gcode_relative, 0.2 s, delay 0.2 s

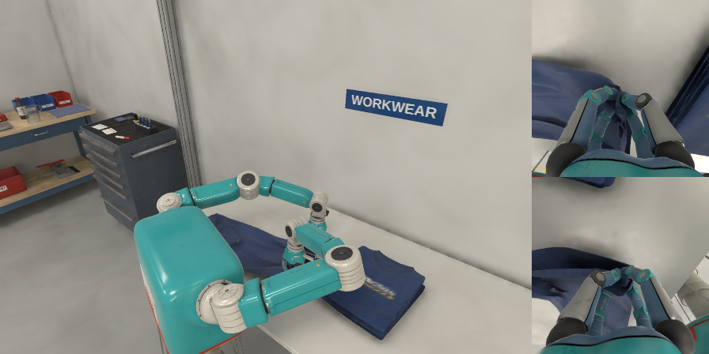R 380 -74 96, -4 8 -100, -94 33 6, 2, tips 0 -5 124, 7 0 123, 0 10 124, -13 0 123. L 555 12 94, 0 6 -100, 94 -34 -2, 7, tips 0 5 123, 11 0 123, 0 -15 121, -6 0 123. Base. Camera -146 -833 1014, 43 77 -48, 86 -51 -4

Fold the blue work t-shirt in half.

T1 G91 G1 X-1.1 Y-2.1 Z23.6 A-0.9 B-0.2 C0.0 S0.0
T2 G91 G1 X2.6 Y-2.4 Z23.1 A-1.7 B-1.4 C0.0 S0.0
